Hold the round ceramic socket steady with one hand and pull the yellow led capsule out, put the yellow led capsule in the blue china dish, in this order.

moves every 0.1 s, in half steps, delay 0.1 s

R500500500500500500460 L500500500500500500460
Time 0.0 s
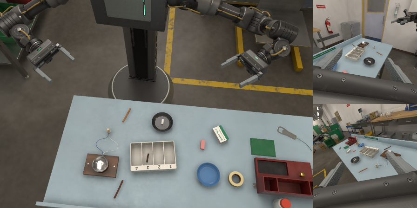C563 R412698387577520439436510423110e326719468 L576697383413516454457521588110e626714472

R505504497502502500460 L484502497500500502460
R510510492502504502460 L461506489500498502460
R516518485503506505460 L434514482501498504460
R521526480505508507466 L415518475501498504460
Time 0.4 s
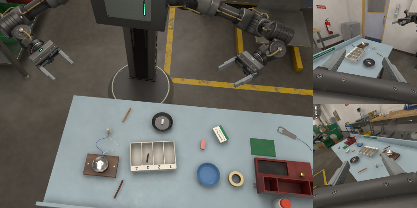C563 R413699385575521438435509425075e326719466 L571698382413515453457521588086e625716472

R526532475506508510500 L404522471503498505469
R530536474506510510500 L400524470503498503500
R533540472506512510500 L396528471503498503500
R533544472508512510500 L398530471504498501500
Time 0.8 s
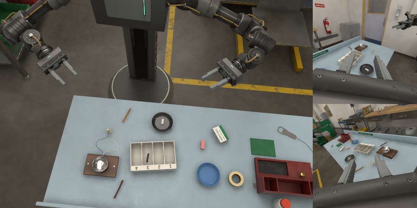C563 R419706380569529434429508430048e331721459 L550703376413514453455518588048e623721466

R528544473508510510500 L400530472506498499500e474522439
R528544473506510510500 L400532472507500497500
R528546475507510508500 L397536473507500495500
R528548475507512508500 L399538474510500494500
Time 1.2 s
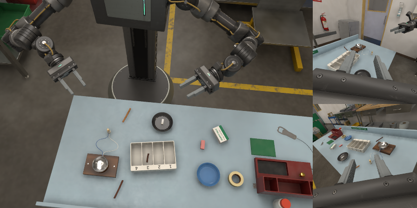C563 R426716374562537430424507436048e338723450 L528710370413517453455514588048e617725453

R527548477506510510500 L401538474510500492500
R527548477506510510500 L402540472510500490500
R526548477507510508500 L402542472511500488500
R525550479505510507500 L403544475511502488500
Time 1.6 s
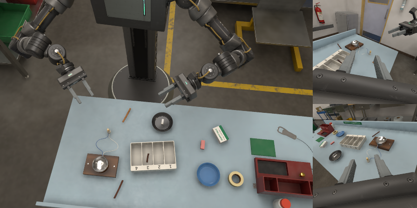C563 R432726369554544428419505442048e346727443 L507718364414525455456510589048e605731436

R525550481505510507500 L403546475513502487500
R525550481507508508500 L403548475514502485500
R523550478507508508500 L403548475514502483500
R521548480505508507500 L403550475516502481500e403498430
